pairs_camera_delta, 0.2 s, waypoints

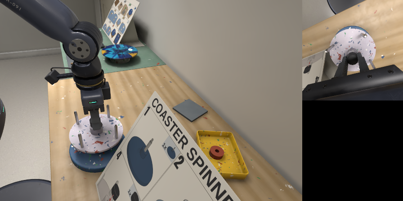R -153 57 546, -6 80 60, -31 -58 75, 29. Base. Camera 496, 6 -80 -60

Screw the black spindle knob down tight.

position x=+0 y=+0 z=-1 grip=+15 | base forward=+0 left=+0 turn_left=+0.0
